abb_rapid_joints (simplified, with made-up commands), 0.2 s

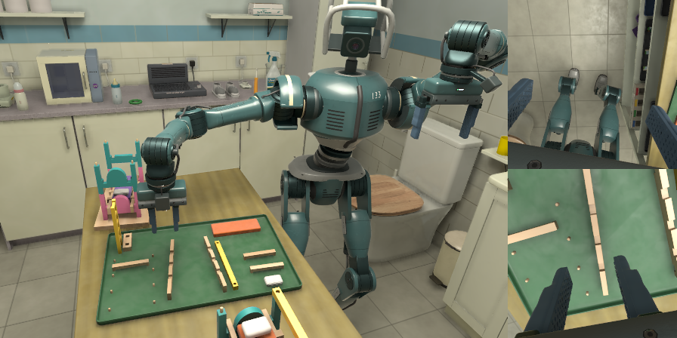R joints 65 73 -55 69 -101 99 -14, 441 -580 144, -1 -1 -100, -12 99 0, 42. L joints 135 12 -112 67 -46 98 -130, 477 62 406, 0 0 -100, 0 -100 0, 110. Torso joints 412. Base. Camera 1202 -458 691, -88 11 -45, 11 99 4
T_ROB_R: MoveAbsJ [65.4,73.1,-54.8,68.5,-101.2,98.8,-14.4], v10, fine, tool0;
T_ROB_R: g_MoveTo 41.8;
T_ROB_L: MoveAbsJ [134.5,12.2,-112.1,67.3,-46.4,98.3,-130.4], v10, fine, tool0;
T_ROB_L: g_MoveTo 110.0;
Set_torso [412.2];
Set_base [0.0,0.0,0.0];

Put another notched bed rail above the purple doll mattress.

T_ROB_R: MoveAbsJ [62.0,70.2,-55.7,65.7,-101.6,93.3,-10.9], v300, fine, tool0;
Set_base [0.1,0.0,0.0];
